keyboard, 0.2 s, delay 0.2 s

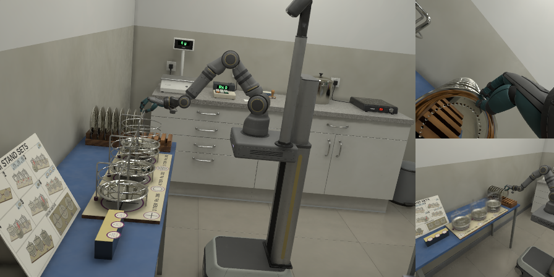R -281 501 2058, -69 72 -1, -72 -69 -2, 0, tips 13 32 104, 18 43 105, 3 44 105. Base. Camera 1511, 3 29 96, 99 -10 0

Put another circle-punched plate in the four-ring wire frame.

> d3 r25 s4 i1 l1
